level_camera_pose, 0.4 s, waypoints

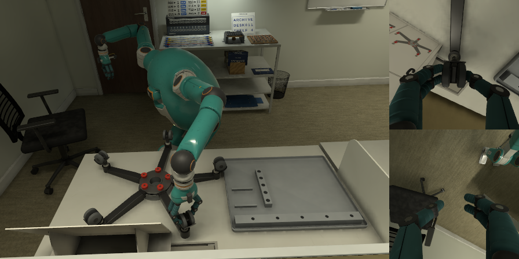R -598 680 1654, -1 100 0, 66 0 -75, 38, tips 0 -28 146, 12 27 147, -12 27 146. L -55 750 578, -2 100 -3, 87 3 50, 36, tips 0 27 145, 12 -26 146, -12 -27 146. Base. Camera 872, -2 56 83, 100 3 0
R351670663499600500566500425038t500500500i500500500m500500500 L486688395498600497587503550036t500500500i500500500m500500500 B500500500

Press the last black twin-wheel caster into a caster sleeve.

R351670664499600500566500425038 L486693395498600497587503550021t500463482i500532486m500532487
